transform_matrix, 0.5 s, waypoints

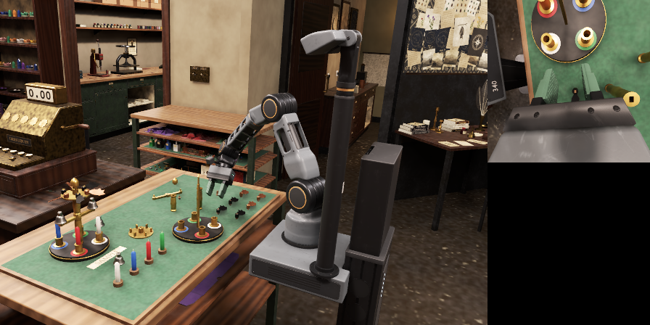R 442 -35 118, -4 65 -76, 100 7 0, 41. Base. Camera -301 1276 731, 41 -86 -30, -90 -44 4
matrix: -0.053 0.998 -0.041 0.442 0.759 0.067 0.648 -0.035 0.649 0.003 -0.761 0.118; gripper: 0.041
base: 0.000 0.000 0.000

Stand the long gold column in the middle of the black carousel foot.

matrix: 0.145 0.979 0.144 0.511 0.694 -0.204 0.690 -0.104 0.705 0.000 -0.709 0.123
base: 0.000 0.000 -0.001
